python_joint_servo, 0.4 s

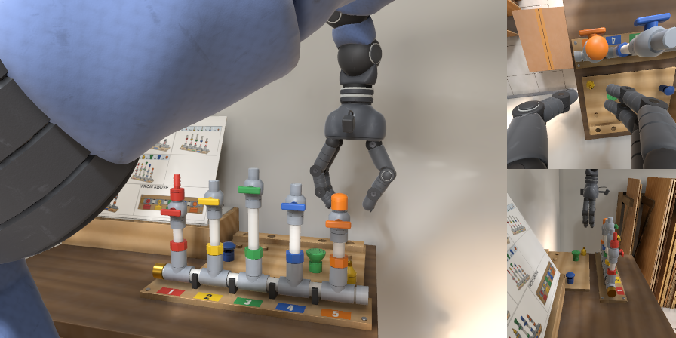R joints 134 41 -127 115 -70 28 64, 686 -253 1010, -2 3 -100, -8 100 3, 47, tips 0 -35 176, 15 34 178, -15 34 178. Torso joints 569. Camera -35 -471 1168, 85 51 -14, 51 -86 -1
arm.servo_j([2.338, 0.713, -2.216, 2.003, -1.227, 0.490, 1.112])
arm.gripper.move(0.047)
arm.move_thumb(0.000, -0.035, 0.176)
arm.move_index(0.015, 0.034, 0.178)
arm.move_middle(-0.015, 0.034, 0.178)
torso.move(0.569)

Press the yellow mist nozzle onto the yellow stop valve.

arm.servo_j([2.202, 0.698, -2.219, 1.963, -1.181, 0.376, 0.718])
arm.move_thumb(0.000, -0.036, 0.176)
arm.move_index(0.015, 0.035, 0.178)
arm.move_middle(-0.015, 0.035, 0.178)
